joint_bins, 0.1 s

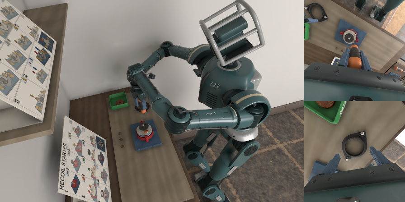R joints 65 68 -73 108 -101 86 -96, 420 -337 76, 1 0 -100, -70 -71 0, 92. L joints 102 3 -81 76 101 -101 -91, 443 -59 282, -2 -2 -100, -24 97 -1, 29. Torso joints 403. Base. Camera 523 754 1030, -12 -74 -67, -97 24 -10

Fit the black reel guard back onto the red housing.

128 128 128 128 128 128 128 213 129 144 127 148 132 131 170 1 129 128 128 128
